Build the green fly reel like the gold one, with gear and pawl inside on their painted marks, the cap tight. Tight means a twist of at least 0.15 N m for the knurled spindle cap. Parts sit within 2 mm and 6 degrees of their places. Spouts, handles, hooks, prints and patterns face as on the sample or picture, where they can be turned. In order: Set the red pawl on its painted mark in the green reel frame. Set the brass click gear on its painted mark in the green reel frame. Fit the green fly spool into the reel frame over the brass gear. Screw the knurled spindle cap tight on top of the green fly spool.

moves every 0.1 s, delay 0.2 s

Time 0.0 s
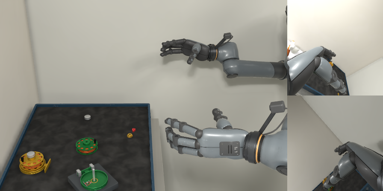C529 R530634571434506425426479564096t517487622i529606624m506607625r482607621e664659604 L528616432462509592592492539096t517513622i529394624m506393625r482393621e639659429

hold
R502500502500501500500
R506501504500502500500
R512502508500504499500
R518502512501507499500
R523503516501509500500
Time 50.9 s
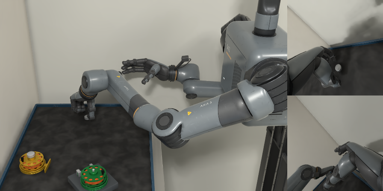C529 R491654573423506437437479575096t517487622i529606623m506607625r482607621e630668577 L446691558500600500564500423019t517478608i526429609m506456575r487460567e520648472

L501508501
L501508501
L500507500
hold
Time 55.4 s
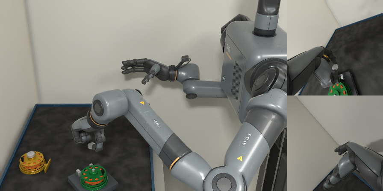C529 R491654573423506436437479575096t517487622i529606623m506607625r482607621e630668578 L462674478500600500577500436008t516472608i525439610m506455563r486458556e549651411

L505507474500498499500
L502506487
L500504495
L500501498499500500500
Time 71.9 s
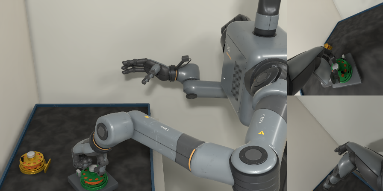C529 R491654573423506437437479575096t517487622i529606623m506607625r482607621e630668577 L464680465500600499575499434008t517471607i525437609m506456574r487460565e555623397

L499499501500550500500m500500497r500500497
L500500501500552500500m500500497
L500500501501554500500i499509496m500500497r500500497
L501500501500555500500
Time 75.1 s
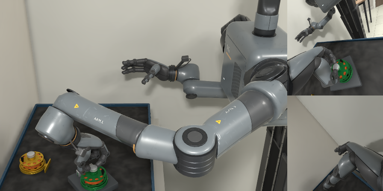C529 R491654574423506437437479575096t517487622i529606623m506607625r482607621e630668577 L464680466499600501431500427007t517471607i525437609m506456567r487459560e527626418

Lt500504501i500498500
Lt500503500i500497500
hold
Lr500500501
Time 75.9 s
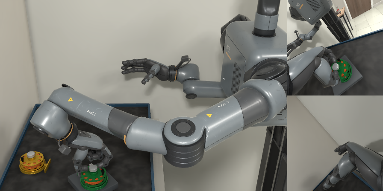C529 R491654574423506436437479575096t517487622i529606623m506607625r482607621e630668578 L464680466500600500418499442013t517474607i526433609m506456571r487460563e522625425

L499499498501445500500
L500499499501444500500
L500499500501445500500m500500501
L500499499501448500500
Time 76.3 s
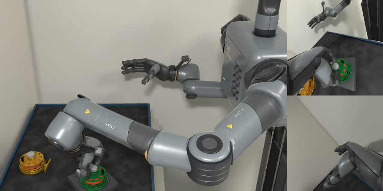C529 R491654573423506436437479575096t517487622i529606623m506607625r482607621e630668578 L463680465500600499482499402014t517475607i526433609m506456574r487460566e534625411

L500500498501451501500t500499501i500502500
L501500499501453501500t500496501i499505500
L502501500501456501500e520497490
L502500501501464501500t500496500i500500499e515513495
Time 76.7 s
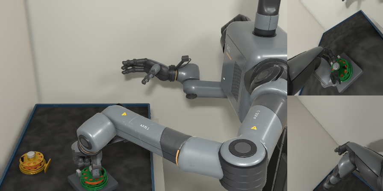C529 R491654573423506436437479575096t517487622i529606623m506607625r482607621e630668578 L463680465501600499554498416013t517475608i526433609m506456575r487460566e549621400

L501499501501480501500i500499499
L500500500500501500500t501500499i500503499e501509501
L499500500500524500500t501497498i499507498m500500497r500500498
L498501501500539500500t501493496i499510496r500500497
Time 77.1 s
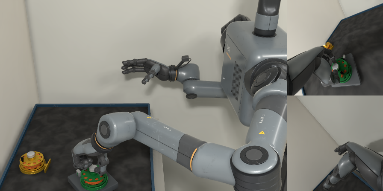C529 R491654573423506437437479575096t517487622i529606623m506607625r482607621e630669578 L464680465500600500583500445009t517471608i526435609m506456575r487460566e555623397

L498500501500546500500m500500497
L500500502500549500500t501493497i499509496m500500497r500500497
L500499501500552500500m500500497r500500497
L500499501500554500500m500500497
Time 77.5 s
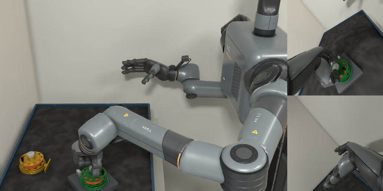C529 R491654574423506437437479575096t517487622i529606623m506607625r482607621e630668578 L463680465500600499541499409007t517471607i525437608m506456572r487460564e550624400

L501500501500554500500t501493498m500500497r500500497
L501500501500555500500t501494498i499508497e461497536
L502500500500555500500t501497499i500504499m500500499r500500499
L502500499499553500500t501500500i500499500m500500502r500500502e469489535
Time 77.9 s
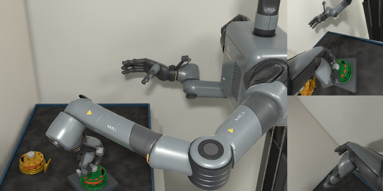C529 R491654574423506437437479575096t517487622i529606623m506607625r482607621e630668577 L463680466500600500464500407007t517470607i525437609m506456568r487459560e535629411

L501500499499522500500t500501500r500500502e487486513
L499500499499479500500t500502500i500498500
L499500497500453500500t500503500i500498500
L499500497501445500500t500503500i500498500
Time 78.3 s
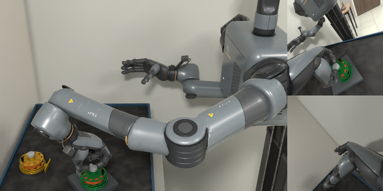C529 R491654574423506437437480575096t517487622i529606623m506607625r482607621e630668577 L464680467500600499425499434008t517471607i526435609m506456569r487460561e523624423

L499499498501444500500i500498500
L499499500501445500500i500499499
L499499500501447501500
L500499499501449501500
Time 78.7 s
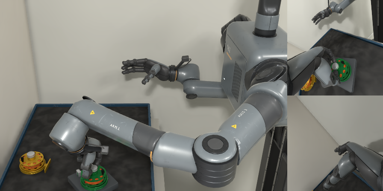C529 R491654573423506436437479575096t517487622i529606623m506607625r482607621e630668578 L463680465501600498504498400013t517474607i526433609m506456570r487459561e540623405

L501500499501452501500t501496501i500504501m500500505r500500505
L502500500501455501500
L502499501502459501500i500499501e517507493
L501499501502473501500t500498500r500500502e511515497
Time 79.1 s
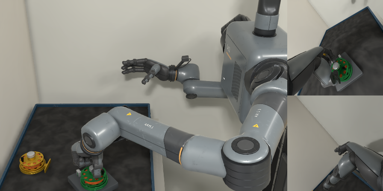C529 R491654573423506436437479575096t517487622i529606623m506607625r482607621e630668578 L463680465501600498562498422011t517473607i526434609m506456572r487460564e550619399

L500499501501490501500t500500499i500503499e506513499
L499500501500513501500t500497498i499508497m500500498r500500498
L499501501499533500500t501493497i499511496m500500497r500500497
L498500501499544500500t501493497
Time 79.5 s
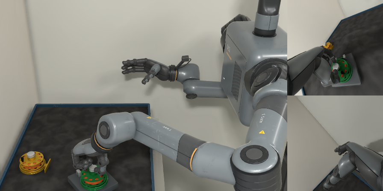C529 R491654573423506436437479575096t517487622i529606623m506607625r482607621e630668578 L464680465501600500582500443009t517471608i526435609m506456574r487460567e555623397

L499499501500548500500t501493497i499509496m500500497r500500497
L500499502501550500500m500500497r500500497
L500499502501553500500m500500497
L500499501500554500500m500500497r500500497
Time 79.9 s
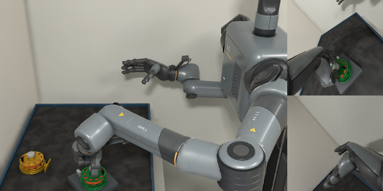C529 R491654574423506437437479575096t517487622i529606623m506607625r482607621e630668578 L463680465500600499532499405007t517470607i525437609m506456571r487460563e548623400

L501499501499555500500
L501500501499555500500t501495498i500506497e462495537
L502500500499555500500t500499500i500501500m500500501r500500501
L501500499500541500500t500501500i500499500r500500502
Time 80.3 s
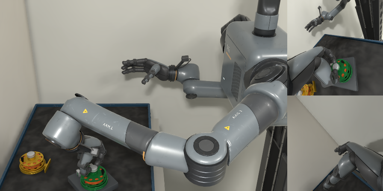C529 R491654574423506437437479575096t517487622i529606623m506607625r482607621e630668577 L463680466499600500454500411007t517470607i525437609m506456568r487460560e533628413

L500500499500500499500t500502500i500498500
L499500498499463499500t500503501i500498500e519500476
L500499497500448500500t500503500i500498500
L500499497501445500500i500498500
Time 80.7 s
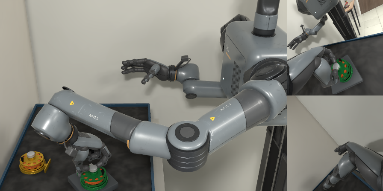C529 R491654574423506437437480575096t517487622i529606623m506607625r482607621e630668578 L463680467500600500431500428009t516471607i526435609m506456569r487460561e524626422

L499499499501444500500e541494463
L499499500500445500500
L500500500501448500500
L501500499501451501500t501499501i500502500m500500506r500500505
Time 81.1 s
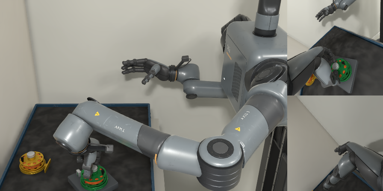C529 R491654573423506436437479575096t517487622i529606623m506607625r482607621e630668578 L463680465500600499504499400013t516474607i526432609m506456569r487460561e539625407

L501500499501453501500t501496501i500505500
L502500500501455501500e521501490
L502500501502464501500i500499500m500500502e516515495
L501499501501482501500t500498500i500499500e508516499
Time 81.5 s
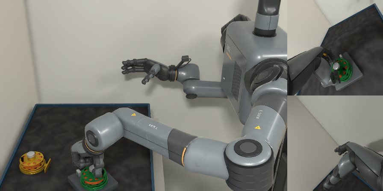C529 R491654573423506436437479575096t517487622i529606623m506607625r482607621e630668578 L463680464501600499568498427010t517472608i526435609m506456574r487460566e551620398

L500500501500504500500t501500499i500504499
L499501501500526500500t501497497i499508497m500500497r500500497
L498500501500540500500t501496497i499508497
L499499502500546500500t500495498i499507497
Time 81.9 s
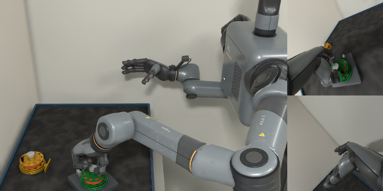C529 R491654573423506437437479575096t517487622i529606623m506607625r482607621e630668578 L464680465501600499578499437008t517471608i526435609m506456575r487460566e555625397

L500499502500549500500t500493498i499508497m500500497r500500497
L500499502501552500500m500500497
L501499501500554500500t501492497i499509496m500500497r500500497
L501500501500554500500t502492497m500500497r500500497
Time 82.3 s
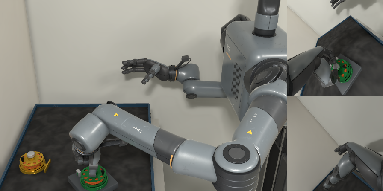C529 R491654574423506437437479575096t517487622i529606623m506607625r482607621e630668577 L463680466500600499521499402007t516470607i525437609m506456571r487459562e546625402

L501500501500554500500t502493497i499508496e461498536
L502500500499555500500t501497499i500504499m500500499r500499500
L502500499499553500500t500501500i500499500m500500502r500500502e470490535
L501500499499536500500
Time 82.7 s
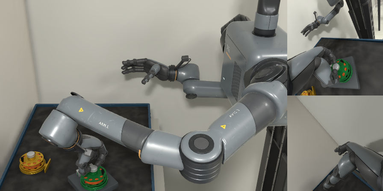C529 R491654574423506437437479575096t517487622i529606623m506607625r482607621e630668577 L464680466499600501444500417006t516470607i525437609m506456567r487459559e531628415

L500500498499515500500t500503500i500498500
Lt500503500i500498500
Lt500503500i500497500
hold
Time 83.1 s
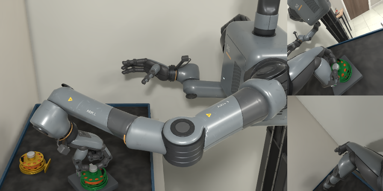C529 R491654574423506437437479575096t517487622i529606623m506607625r482607621e630668577 L464680466500600500414500448009t516472607i526435609m506456570r487459561e522625425

Lm500500501r500500501
L500500502500491500500t501501501m500500503r500500503
L500500501500471500500m500500504r500500504e513501481
L499500498501453500500t501501500r500500504
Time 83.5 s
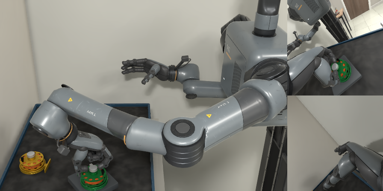C529 R491654573423506436437479575096t517487622i529606623m506607625r482607621e630668577 L464680466500600500415499447013t516474607i526432609m506456570r487459562e522625425

L499500497501446500500t501501500m500500502e532498462
L499499498501445500500m500500502
L500499499501445500500
L500500500501446500500
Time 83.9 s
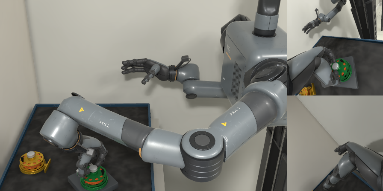C529 R491654573423506436437479575096t517487622i529606623m506607625r482607621e630668578 L463680465500600499476499403014t517475608i526432609m506456574r487459566e535625410

L500500499501449500500
L501500498501451501500t500497500i500503500
L501500498501454501500t500495500i500505500
L502500500501457501500i500505500e519501491
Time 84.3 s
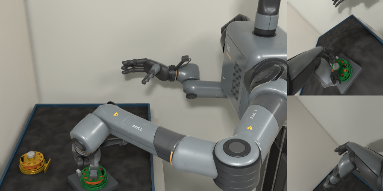C529 R491654573423506436437479575096t517487622i529606623m506607625r482607621e630668578 L463680465501600499542498409014t517475608i526432609m506456575r487459566e546622401

L502500501501467501500i500500499e514516496
L501500501501483501500t500503500i500501499
L500500500500504500500t501499499i500504498m500500499e500506501
L499501500499526500500t501496497i499508497m500500497r500500497e493500503
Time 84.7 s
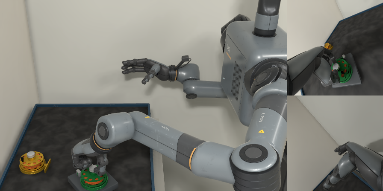C529 R491654574423506436437479575096t517487622i529606623m506607625r482607621e630668578 L464680465500600500583500444009t517471608i526435609m506456575r487459566e555622397

L498501501499540500500t501492497i499510496
L499500501500546500500t500495498i499508497m500500497
L500500501500549500500t500494498m500500497r500500497
L500500501500552500500t501494498i499508496m500500497
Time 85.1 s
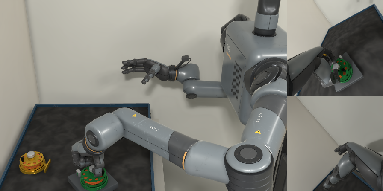C529 R491654574423506437437479575096t517487622i529606623m506607625r482607621e630668577 L463680465500600499555499416008t517471607i525437608m506456572r487459564e552624398

L500500501500554500500m500500497r500500497
L501500500500555500500m500500497r500500497
L501500500500555499500t501495498i499507496e461496536
L501500499499555499500t501498499i500503498m500501500r500499500
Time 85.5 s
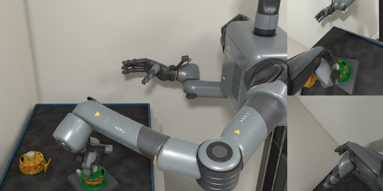C529 R491654574423506437437479575096t517487622i529606623m506607625r482607621e630668577 L463680466499600500482499402007t517471607i525437609m506456569r487459561e539628408

L501500499499552500500t500501500i500499500m500500502r500500502e470490535
L500500498500519500500t500502500i500499500e489486511
L499500498500476500500t500503500i500498500
L500500497500452500500t500503500i500498500
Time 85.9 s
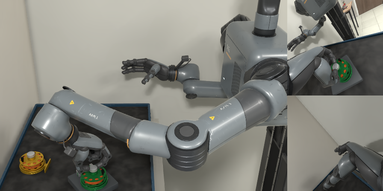C529 R491654574423506437437479575096t517487622i529606623m506607625r482607621e630668577 L464680467500600500420500440008t517471607i526436609m506456569r487459560e524626422

L500500497501445499500i500498500
L499499498501444500500
L499499500501444500500
L499499500501447500500
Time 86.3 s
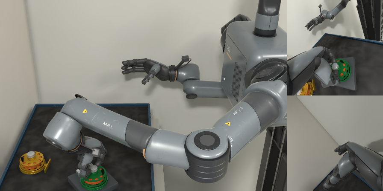C529 R491654573423506436437479575096t517487622i529606623m506607625r482607621e630668578 L464680465500600499476499403013t517474607i526433609m506456570r487459561e533624412

L500500499501450500500
L501500499501452501500t501496501i500505500m500500505r500500506
L502500499501455501500
L502499501501459501500i500499500e517509493
